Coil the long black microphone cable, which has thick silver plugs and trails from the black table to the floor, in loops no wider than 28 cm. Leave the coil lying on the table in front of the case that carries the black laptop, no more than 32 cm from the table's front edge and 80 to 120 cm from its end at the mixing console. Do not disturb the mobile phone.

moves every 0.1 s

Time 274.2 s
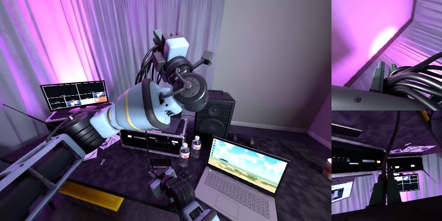C523 R484625357444540572425513435005e552624253 L494483356460438568487577562011e445545324 E514523

hold
hold
hold
hold
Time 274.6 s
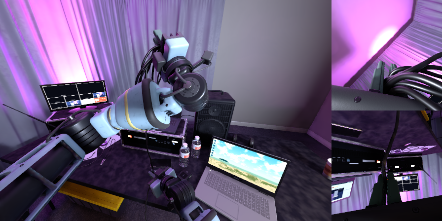C523 R484625357444540572425513435005e552624253 L494483356460438568487577562011e445545324 E514523

hold
hold
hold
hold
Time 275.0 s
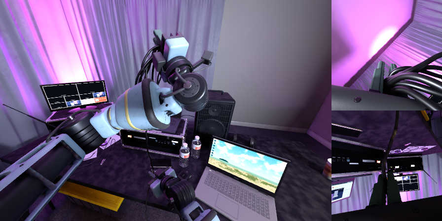C523 R484625357444540572425513435005e552624253 L494483356460438568487577562011e445545324 E514523

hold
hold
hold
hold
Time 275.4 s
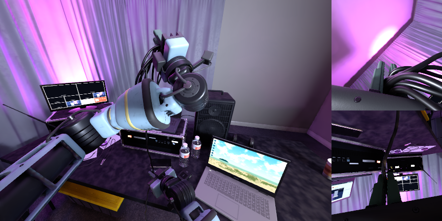C523 R484625357444540572425513435005e552624253 L494483356460438568487577562011e445545324 E514523

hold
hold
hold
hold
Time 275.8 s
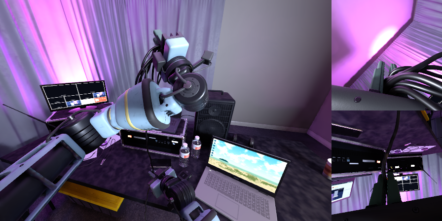C523 R484625357444540572425513435005e552624253 L494483356460438568487577562011e445545324 E514523

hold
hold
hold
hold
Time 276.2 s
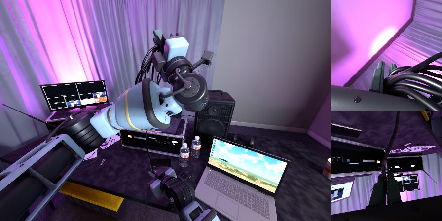C523 R484625357444540572425513435005e552624253 L494483356460438568487577562011e445545324 E514523

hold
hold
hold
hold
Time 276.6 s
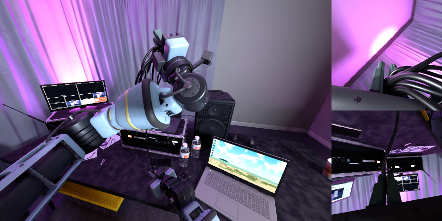C523 R484625357444540572425513435005e552624253 L494483356460438568487577562011e445545324 E514523

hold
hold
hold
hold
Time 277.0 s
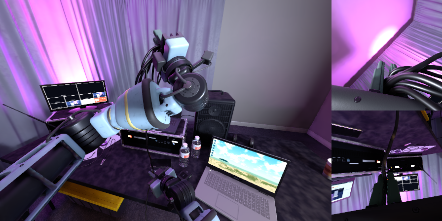C523 R484625357444540572425513435005e552624253 L494483356460438568487577562011e445545324 E514523

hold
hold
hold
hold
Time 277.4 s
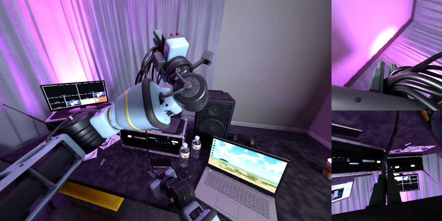C523 R484625357444540572425513435005e552624253 L494483356460438568487577562011e445545324 E514523

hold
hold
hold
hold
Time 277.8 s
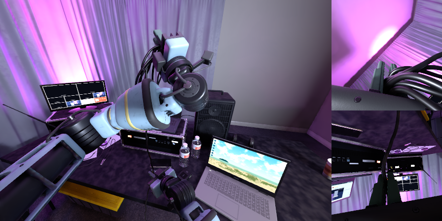C523 R484625357444540572425513435005e552624253 L494483356460438568487577562011e445545324 E514523

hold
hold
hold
R522494493507494490500e518504497 L503500498500510497500
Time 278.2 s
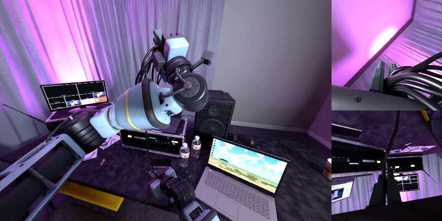C523 R485625357444541572426515434005e552624253 L494483356461439569489577563011e446545324 E514523

R543488487514487479500e545504497 L506500496501521494500
R552485484516484476500e562498501 L508500495502524493500
R551484484516484476500e566491503 L509500496501524492500
R550484485517484475500e567485502 L508501496501524491500
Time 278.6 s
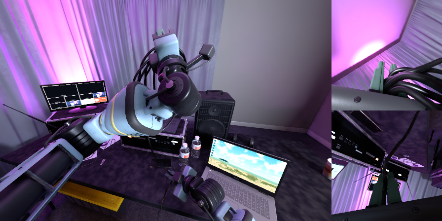C523 R507619350444544570455554429005e575624252 L498483354481441578521575562011e442550324 E514523

R549482486517484475500e565478502 L507500495502525491500
R547476490516482475500 L508499494502525492500
R544471494514481474500 L508499494502524492500
R541466498513480473500 L507500494501524492500
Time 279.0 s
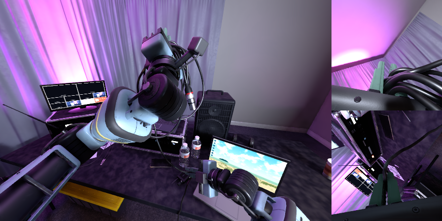C523 R527608346444551565499578438005e601611254 L502483352504440580552569550011e438556325 E514523

R538463501513478473500 L507500494501524492500
R537461502513478473500 L507500494502524492500e485514498
R538462502512479473500 L507500493502525492500
R537461502513479474500 L507499492502525492500
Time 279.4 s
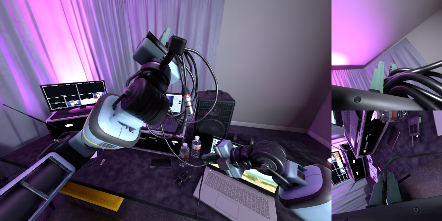C523 R544591347447562558549578461005e616590260 L505483349525436573575561528011e432563324 E514523

R534459502514479475500 L507499492501524492500
R529455502515479477500 L507499492501524493500
R523451502516479480500 L506499493502523493500e491515496
R519449501517479482500 L503500496501514495500e494509498
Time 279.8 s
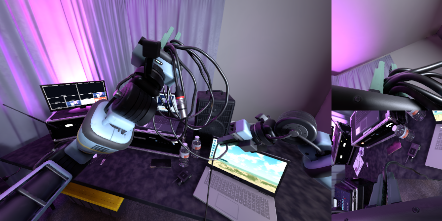C523 R556571348450566556579561498005e622574262 L508483346540431560586551501011e428570322 E514523

R518449501517479483500
R518448501517479483500 L500499499500501500500
R517448502518479483500
R512449507519480482500
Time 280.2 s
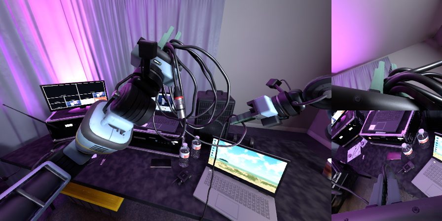C523 R564548349450564558586534538005e623561264 L508483345541431559586551500011e427571322 E514523

R507450513520480482500 L500500501
R502451521521480482500
R498453526522480482500
R495453528522481481500
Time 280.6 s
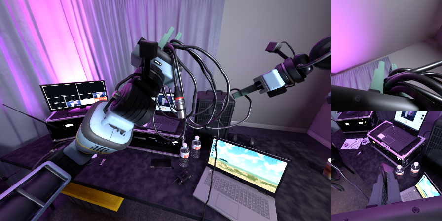C523 R565526358449560561574494568005e616548271 L508483345541431559586551500011e427571322 E514523

R492452528523481481500
R486453524522482482500
R480455520522483483500
R472456516522484483500
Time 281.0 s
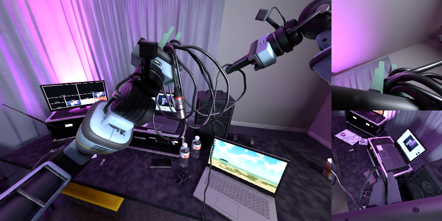C523 R558506368447554565546453576005e603532278 L508483345541431559586551500011e427571322 E514523

R467457512521485483500
R464458510520485482500
R463459508520485483500 L500499500499499499500
R461464502519488483500 L499499500499494499500
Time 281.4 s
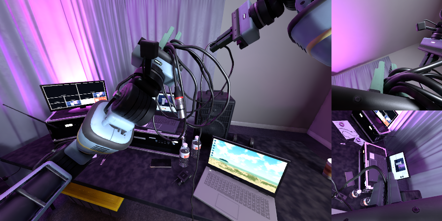C523 R542488372445548568513424564005e584516280 L508483345540431560586551502011e428571322 E514523

R460470496518492483500 L498500501499488500500
R458476489516495484500 L498499501500484500500
R455480484514497485500 L498499501500483499500
R453482482514498484500 L498499501500484499500
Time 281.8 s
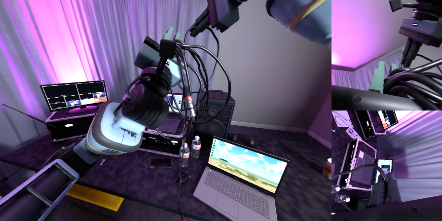C523 R522477367452545576487411544005e574509278 L507483346525431568583551521011e434569323 E514523

R456482482513498485500 L497500501500484500500
R473489488508499491500 L496499501500483499500
R492497496 L497499500500484499500e514493501
L500500501500491500500
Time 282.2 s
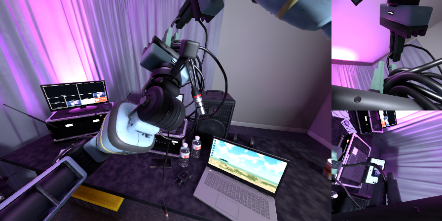C523 R513474363456542579476409535005e570506277 L506483346510431572576551539011e441567324 E514523

hold
L499500500500499499500
L498498499501499499500
hold
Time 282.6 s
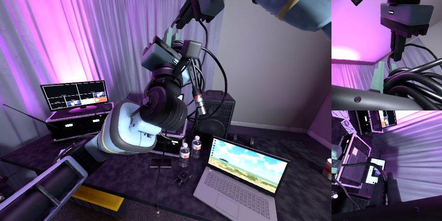C523 R513474363456542579477409535005e570506277 L506483346508431572576551540011e442567324 E514523

hold
hold
L500500501
R500499500
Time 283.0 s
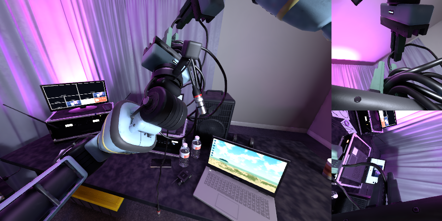C523 R513474364456542579477409535005e570506277 L506483347508431572576551540011e442567324 E514523

hold
hold
R500500500
hold
